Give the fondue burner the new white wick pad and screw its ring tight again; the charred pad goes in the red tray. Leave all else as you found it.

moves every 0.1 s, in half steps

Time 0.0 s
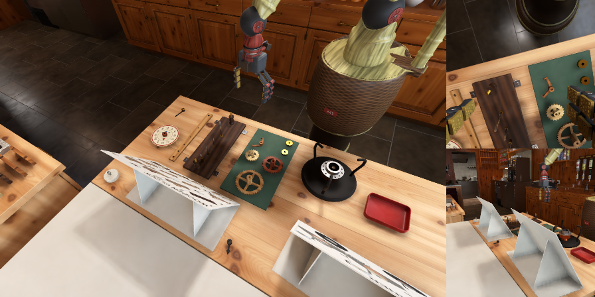C551 R516649436500600500573500432132e586503460

R502496500500500500460
R512498492500506500460
R524500480500514500460
R544504461500526500500
R561506444500540500500
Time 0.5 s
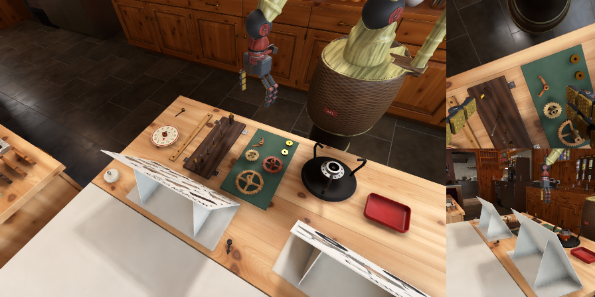C551 R521650431500600500564500423127e587503458

R574508430500554500460
R579510425500564500460
R581510421498570500460
R583510422498574500460
R583510422498578500465
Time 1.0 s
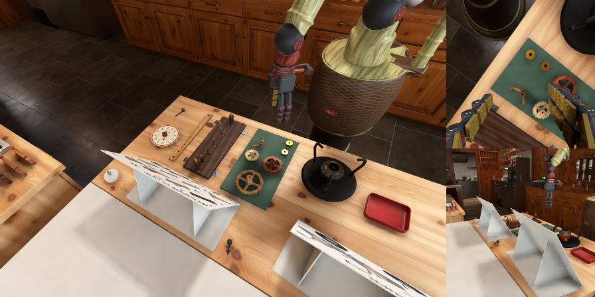C551 R542653411499600501509501400083e596502450

R581510421498580500500
R581510421498582500500
R583512422496582499500
R583512422496580499500
R581510421496580497500
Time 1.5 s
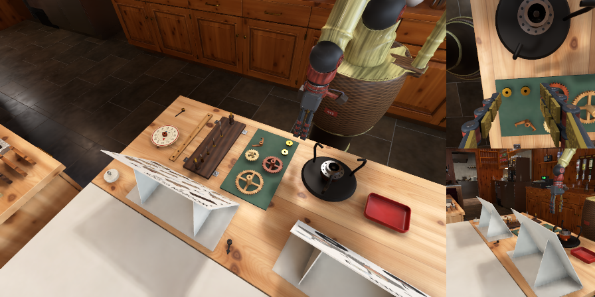C551 R562657391499600501442500419062e604503440

R581510421498576498500
R579510421498574498500
R577510425498566500500
R572508430496558499500
R559506444496544499500
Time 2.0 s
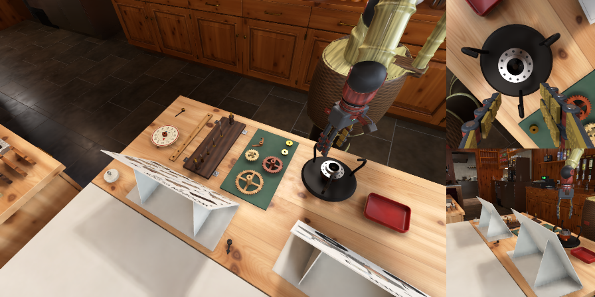C551 R582660372499600501406499465062e611505428

R542504459496532497500
R524500478498518498500
R508498491
hold
hold
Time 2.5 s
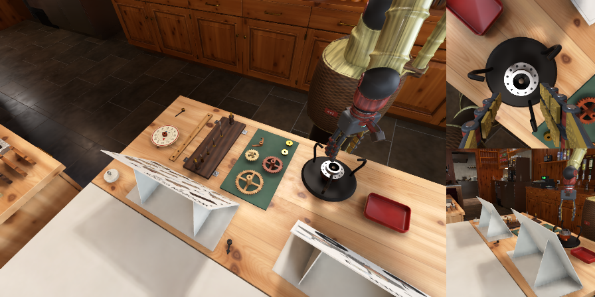C551 R586661367500600501403500475062e613507425

hold
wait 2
R501494504
hold
hold
R499496504
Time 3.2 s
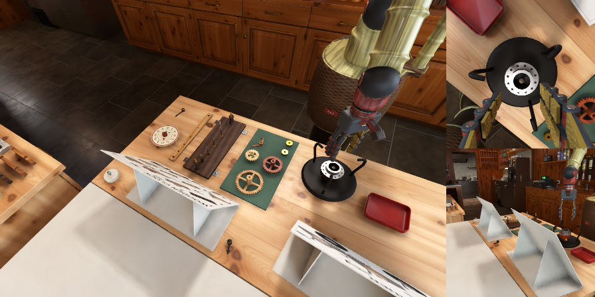C551 R586660367500600500403500475062e613507425

hold
hold
R501510494
R500526488498502500500
R500552490
R498566498
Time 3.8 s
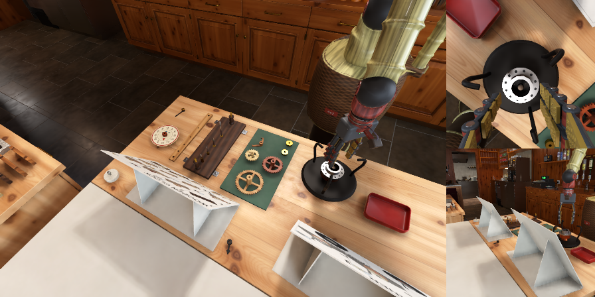C551 R586668365500600500403500476062e612510421

R500568502
R499556504
R501540504
R501526504
R500512502
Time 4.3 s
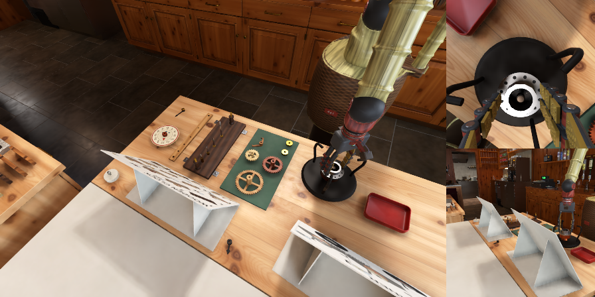C551 R586680365500600500403500476062e608518413

hold
hold
R502496502500500500460
R502496502500500500460
R500496502500500500460
hold
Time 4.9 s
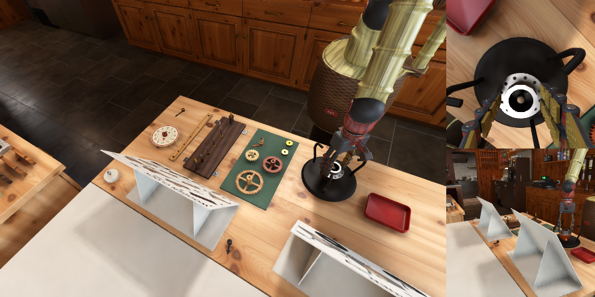C551 R587680365500600500403500476060e608519413

R499496504500500500460
R501496504500500500460
R499496504500500500490
R499496504500500500490
R499496504500500500490
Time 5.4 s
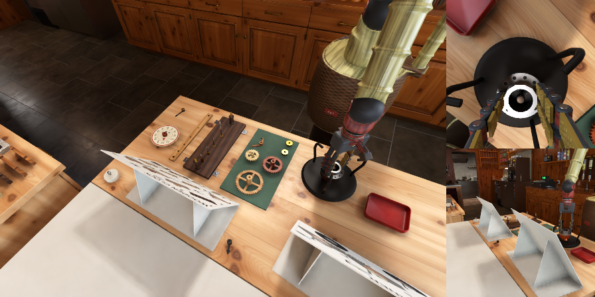C551 R586680365500600500403500476050e608519413

hold
R500496502500498500500
R500496502500486500500
R500496502500468500500
R500496502500442500500
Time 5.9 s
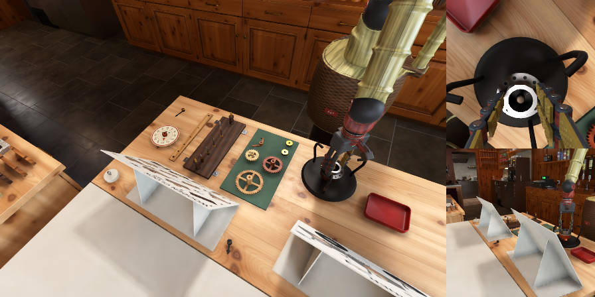C551 R586680365500600500405500468049e608519413

R500496502498422500500
R500496502498404500500
R500496502498394500500
R500496502500390502500
R498496502498390502500
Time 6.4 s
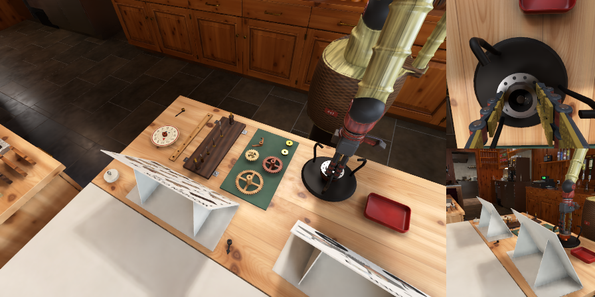C551 R587680365500600500459500409049e608519413

R498496502498390500500
R498496502498390500500
R498496502498388500500
R498496500498388500500
R498496500498390500500
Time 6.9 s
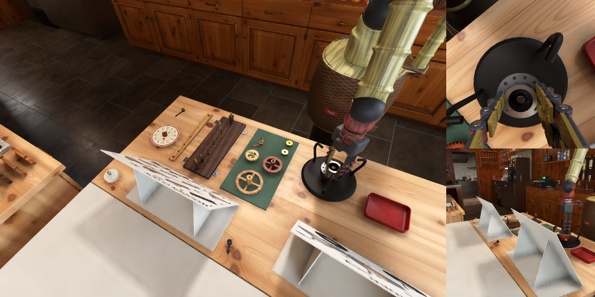C551 R587680366500600500553500415049e608519413

R498496500498390500500
R498496500498390500500
R498496498498388500500
R498496498498388500500
R500496498498390500500
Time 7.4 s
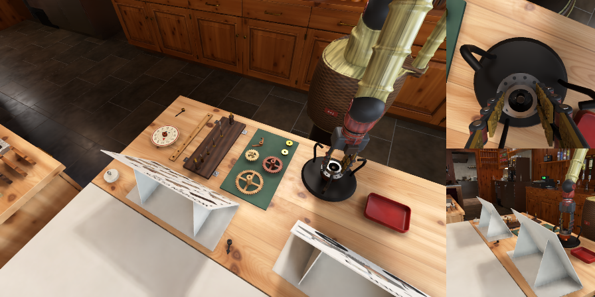C551 R586680366500600500600500496049e608519413

R500496498498390500500
R500496498498390500500
R500496498498388500500
R500496498498388500500
R502496498500390500500
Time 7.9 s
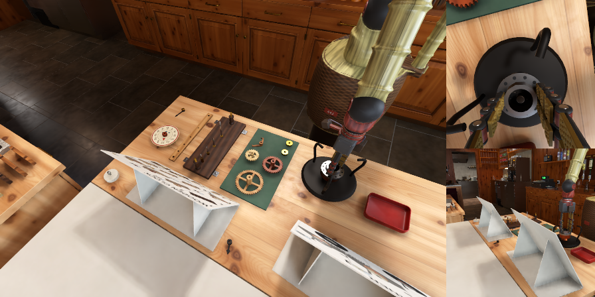C551 R586680366500600500559500581049e608519414

R502496498500390500500
R502496498500390500500
R502496500500388500500
R502496500500388500500
R502496500500392500500
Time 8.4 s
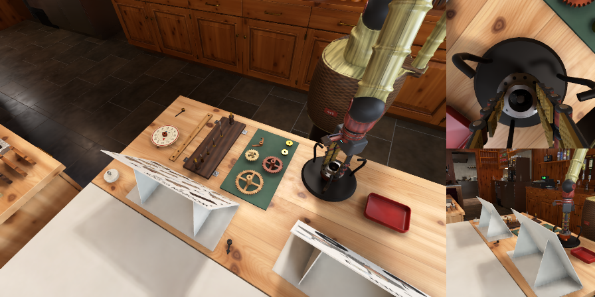C551 R586680365499600500467500594049e608519414

R502496500500408500500
R502496500500426500513
R502494502500458500500
R502494502500484500500
hold
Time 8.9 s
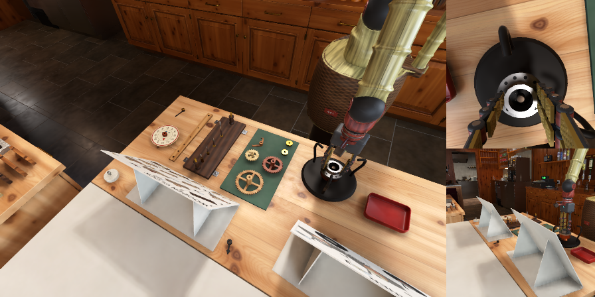C551 R586680365500600499423500564054e609519414

hold
hold
hold
hold
hold
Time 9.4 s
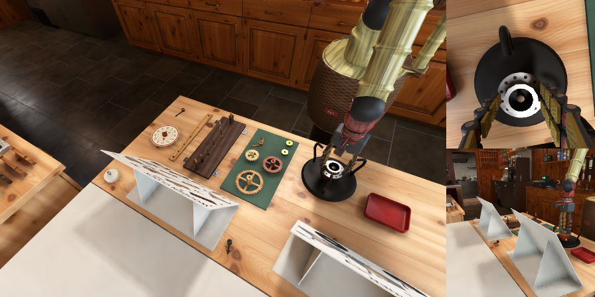C551 R586679365500600500423500564063e609519414

R502498502500526500500
R502498502500558500500
R500496502500588500500
R500496502500604500500
R500496502498614500500
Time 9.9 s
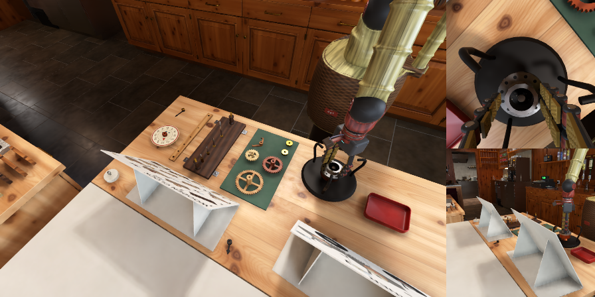C551 R587680365500600500477500597062e609519414

R499498504498616500500
R499496504500616500500
R499498504500616498500
R500498502500616500500
R500498502500616500500
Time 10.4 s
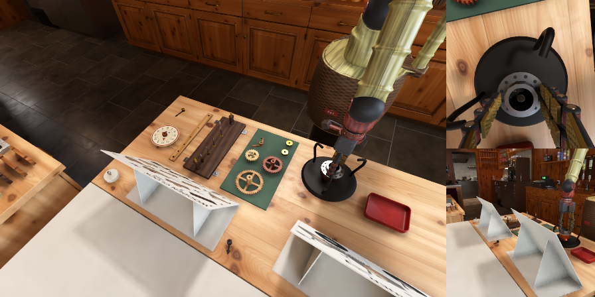C551 R586680365500600500572500570062e608519414

R502496502500616500500
R502496502500618500500
R500496502500618500500
R500498502500616500500
R499498504498616500500
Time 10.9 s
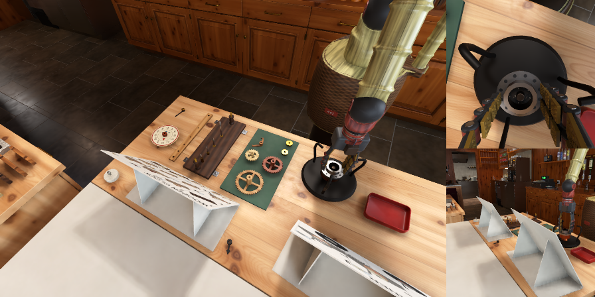C551 R586680365500600500597500475062e609519414

R499498504498616500500
R499496504500616500500
R502496502500616498500
R502496502500616498500
R500496502500614500500
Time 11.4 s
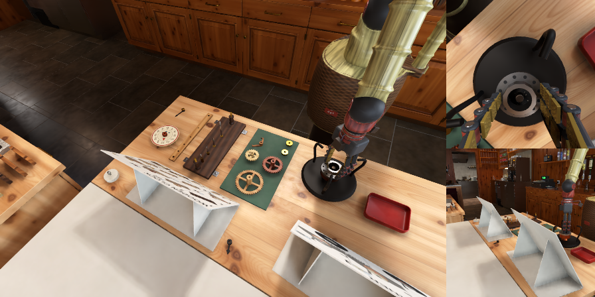C551 R586680365500600500528500404062e608519414

R499498504500598500500
R502498502500576500500
R501498504500544500500
R500496502
R500496502498502500500
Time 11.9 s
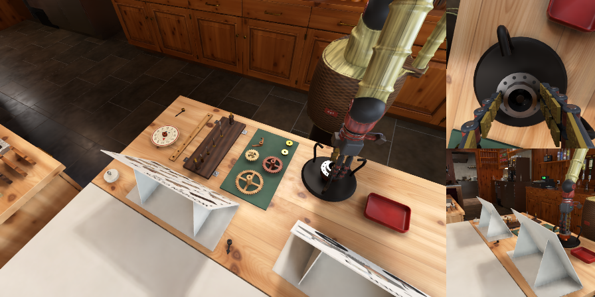C551 R586680365500600500483500402062e609519414

R500496502498500500460
R499496504500500500460
R499496504500500500460
hold
R502498502500500500460
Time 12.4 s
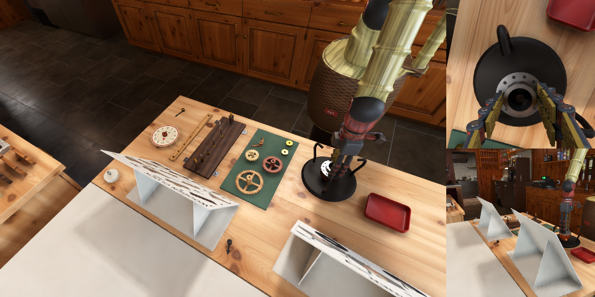C551 R586680365500600500482500402051e608519414

R502498502500500500460
R500498500500500500490
R500498500500500500490
R500498500498498500490
hold
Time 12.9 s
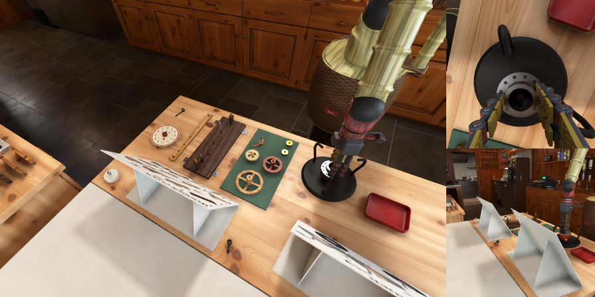C551 R586680366500600500483500401049e608519414

R500498500500496500500
R500498500500474500500
R500498500498444500500
R500496500498414500500
R500496500500394500500
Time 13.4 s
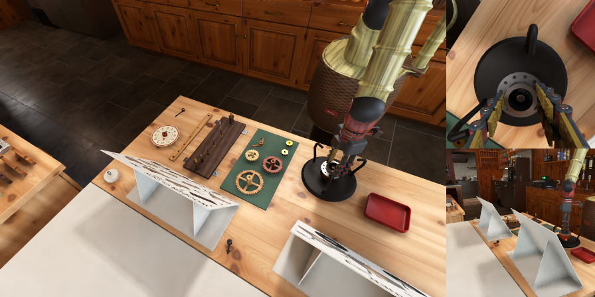C551 R586680366500600500526500403049e608519414

R500496500498384500500
R500496500498382500500
R500496500500382500500
R500496500498382500500
R500496500498382500500
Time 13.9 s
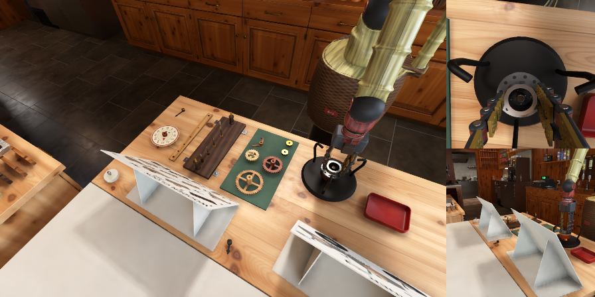C551 R586680366500600500596500472049e609519414

R500496500500382500500
R500496500500382500500
R500496500498382500500
R500496500500382500500
R500496500500382500500
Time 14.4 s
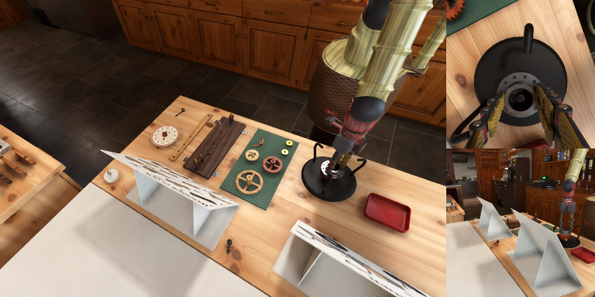C551 R586680366500600500573500568049e609519414

R500496500500382500500
R500496500500382500500
R500496500500382500500
R500496500500382500500
R500496500500382500500
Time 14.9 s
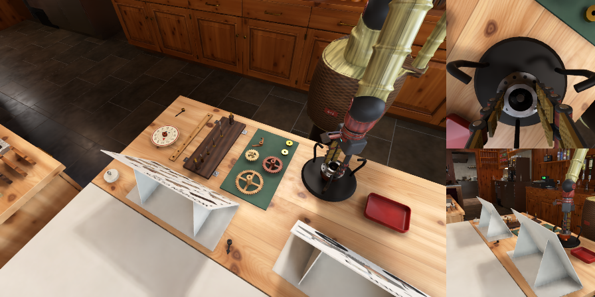C551 R586679366500600500479500598049e609519414

R500496500500386500500
R500496500500402500500
R500496500500422500513
R500496500500454500500
hold
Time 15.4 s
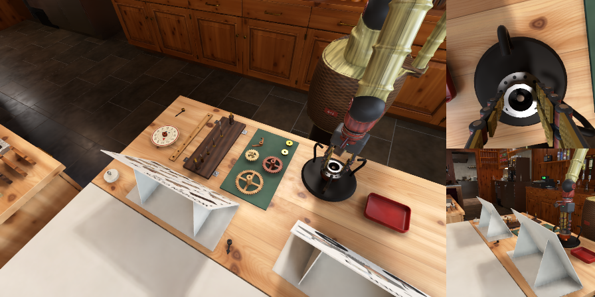C551 R586679366500600500423500564049e609519414

hold
hold
R501496504
hold
hold
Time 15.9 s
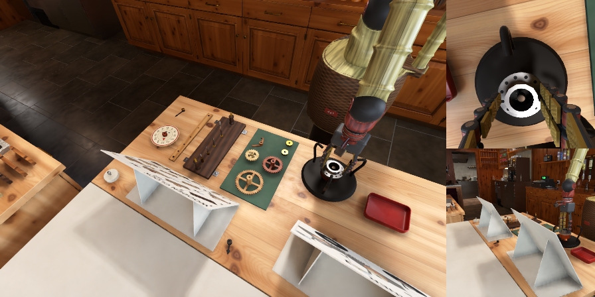C551 R587679365500600500423500564062e609519415

hold
hold
R500496502500526500500
R500496502500556500500
R500498502500584500500
R499498504498602500500
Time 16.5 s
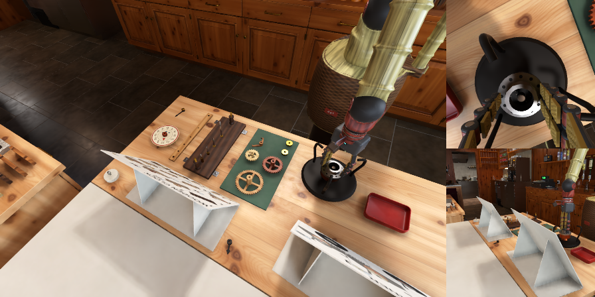C551 R586679365500600500449500586062e609519414

R501498504498610500500
R502496502500612500500
R500496502500612500500
R500496502500614500500
R499498504500614500500
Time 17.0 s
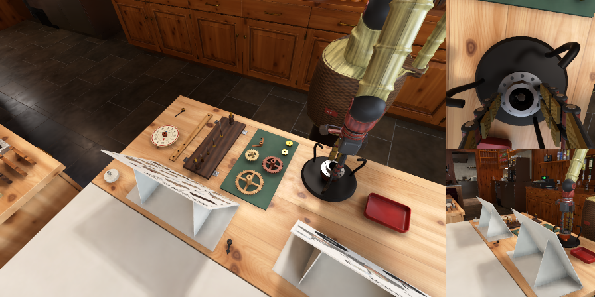C551 R586679365500600500544500590062e609519415

R500498502500612500500
R500498502500612500500
R500496502500612500500
R499496504498614500500
R499496504498614500500
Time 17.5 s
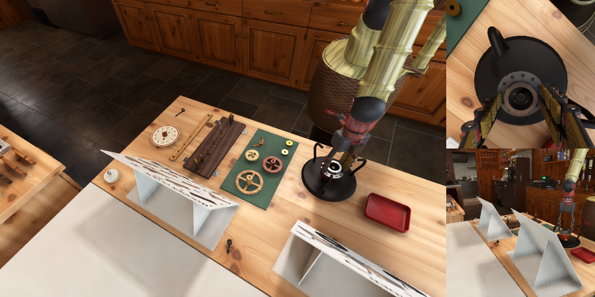C551 R586679365499600500599501512062e609519415

R501498504500612498500
R502498502500612498500
R500498502500612500500
R500496502500610500500
R500496502500596500500
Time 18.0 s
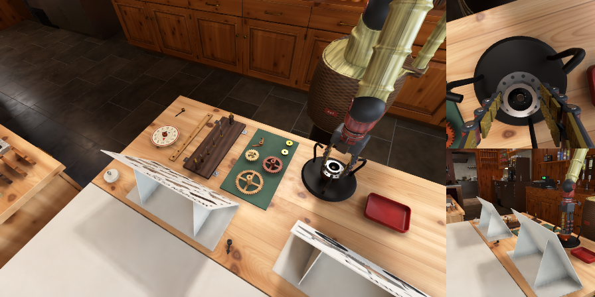C551 R586680365500600500565500424062e609519415

R500496502500574500500
R499496504500542500500
hold
hold
R502498502498500500460
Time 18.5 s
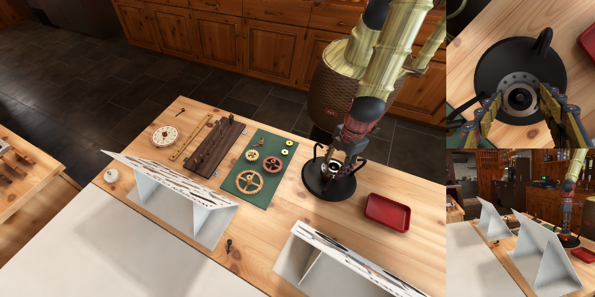C551 R586679365500600500535500406062e609519415

R502498502498500500460
R502498502500500500460
R500496502
hold
R500496502500500500460
